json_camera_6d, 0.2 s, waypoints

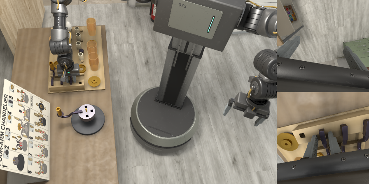R -371 -64 1549, -6 53 85, -99 7 -12, 27. L 387 96 1061, -6 53 85, 94 32 -13, 110. Base. Camera 1369, 6 -53 -85
{"right": {"position": [-0.371, -0.064, 1.549], "rotation": [0.122, 0.847, -0.517, -0.990, 0.070, -0.119], "gripper": 0.027}, "left": {"position": [0.387, 0.096, 1.061], "rotation": [0.339, -0.787, 0.516, 0.938, 0.321, -0.128], "gripper": 0.110}, "base": [0.000, 0.000, 0.000]}

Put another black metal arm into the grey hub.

{"right": {"position": [-0.371, -0.064, 1.549], "rotation": [0.122, 0.847, -0.517, -0.990, 0.070, -0.119], "gripper": 0.000}, "left": {"position": [0.387, 0.096, 1.061], "rotation": [0.340, -0.787, 0.515, 0.938, 0.321, -0.129], "gripper": 0.110}, "base": [0.000, 0.000, 0.000]}
